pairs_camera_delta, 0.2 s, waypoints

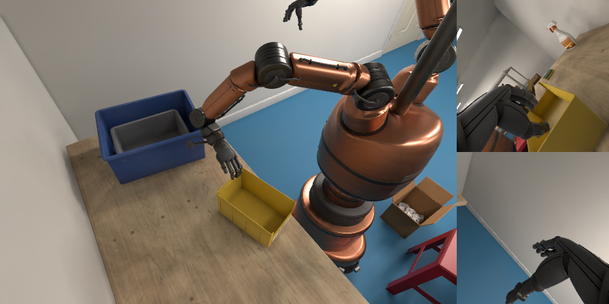R 283 -565 1161, 0 66 75, -54 -63 55, 81, tips 13 -10 103, 18 89 104, 3 90 105, -11 90 102. L 4 75 916, 22 83 50, -56 -31 76, 36, tips 13 -15 105, 18 -64 105, 3 -64 105, -11 -64 102. Camera 1759, 0 -66 -75

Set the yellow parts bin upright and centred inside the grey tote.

R: position x=+0 y=+0 z=+0 | L: position x=+1 y=+15 z=+19 rotation rx=+0.0 ry=+0.1 rz=+0.0 grip=-10 thumb thumb_x=+0 thumb_y=-5 thumb_z=+0 index index_x=+0 index_y=+4 index_z=+0 middle middle_x=+0 middle_y=+5 middle_z=+0 ring ring_x=+0 ring_y=+5 ring_z=+0
